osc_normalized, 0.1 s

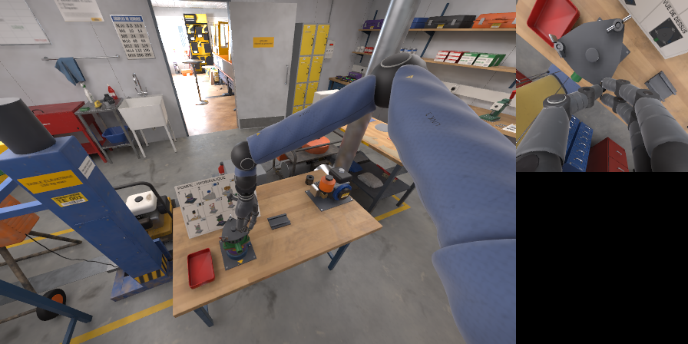R 571 54 229, -6 3 -100, 88 -48 -6, 0, tips 0 -10 176, 15 9 177, -15 9 178. Base. Camera 144 -2 884, 77 1 -64, 2 -100 0

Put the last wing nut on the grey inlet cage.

[0.001, -0.003, -0.010, -0.001, 0.002, -0.055, 1.00, 0.000, 0.000, 0.000, 0.000, 0.000, 0.000, 0.000, 0.000, 0.000, 0.000, 0.000, 0.000]
